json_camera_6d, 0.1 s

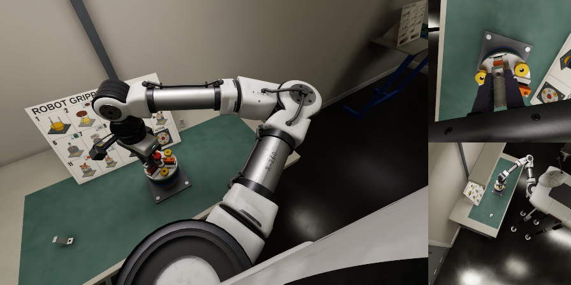R -196 58 521, 0 63 78, -88 -37 30, 16. Base. Head -21 51. Camera 1470, 0 -63 -78
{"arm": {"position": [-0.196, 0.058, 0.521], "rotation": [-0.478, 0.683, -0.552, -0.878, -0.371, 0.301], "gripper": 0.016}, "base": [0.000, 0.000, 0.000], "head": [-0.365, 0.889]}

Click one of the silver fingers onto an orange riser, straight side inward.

{"arm": {"position": [-0.196, 0.059, 0.524], "rotation": [-0.479, 0.683, -0.552, -0.878, -0.372, 0.302], "gripper": 0.000}, "base": [0.000, 0.000, 0.000], "head": [-0.364, 0.889]}
